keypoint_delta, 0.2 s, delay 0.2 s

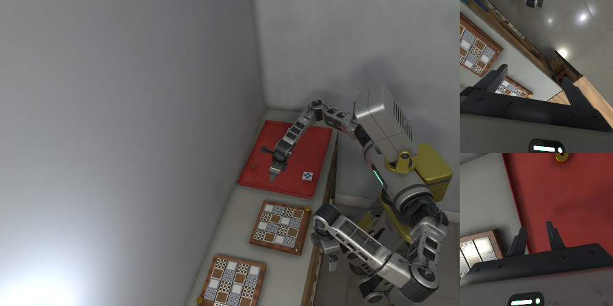R -22 1391 1192, -28 96 11, 37 0 93, 39. L 127 1169 644, 0 100 0, 19 0 -98, 110. Base. Camera 1466, -12 71 70, 99 16 0

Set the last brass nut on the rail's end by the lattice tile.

R455514600491488455437488471 L500500500 B500500500
